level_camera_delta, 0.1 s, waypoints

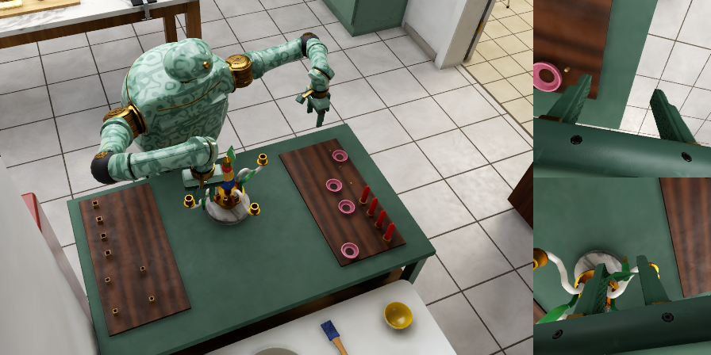R -132 1262 928, -1 100 -2, -97 -2 -26, 34. L 242 1386 1414, 0 100 0, -38 0 93, 70. Base. Camera 1509, 3 78 63, 100 -4 0

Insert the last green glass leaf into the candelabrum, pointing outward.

R533497538500528500491 L500500500500501501500 B500500501
